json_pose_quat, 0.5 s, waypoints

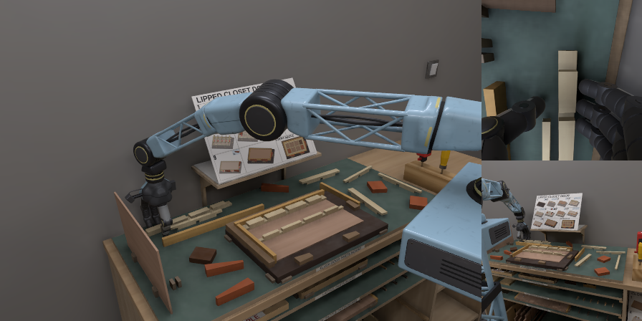R 977 194 891, 4 -1 -100, 97 -25 4, 41, tips 0 -35 176, 30 31 178, 0 30 179, -30 32 178. Base. Camera -25 807 1610, 64 -65 -40, -72 -69 -5
{"arm": {"position": [0.977, 0.194, 0.891], "rotation": [0.017, 0.791, 0.612, 0.014], "gripper": 0.041, "thumb": [0.000, -0.035, 0.176], "index": [0.030, 0.031, 0.178], "middle": [0.000, 0.030, 0.179], "ring": [-0.030, 0.032, 0.178]}, "base": [0.000, 0.000, 0.000]}

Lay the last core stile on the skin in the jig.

{"arm": {"gripper": 0.022, "thumb": [0.000, -0.025, 0.176], "index": [0.030, 0.022, 0.178], "middle": [0.000, 0.019, 0.178], "ring": [-0.030, 0.022, 0.178]}}
